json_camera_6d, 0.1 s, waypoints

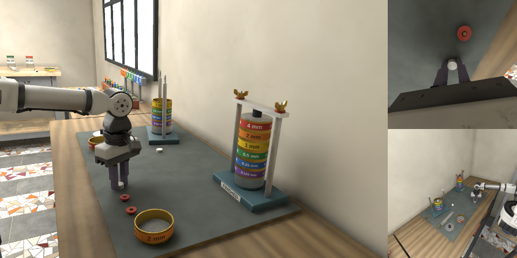R -202 147 745, -5 95 31, -55 23 -80, 22. Base. Camera 1264, 5 -95 -30
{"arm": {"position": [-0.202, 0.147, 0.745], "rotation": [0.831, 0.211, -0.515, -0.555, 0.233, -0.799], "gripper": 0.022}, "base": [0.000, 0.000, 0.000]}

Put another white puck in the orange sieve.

{"arm": {"position": [-0.202, 0.147, 0.745], "rotation": [0.831, 0.208, -0.515, -0.554, 0.228, -0.801], "gripper": 0.000}, "base": [0.000, 0.000, 0.000]}
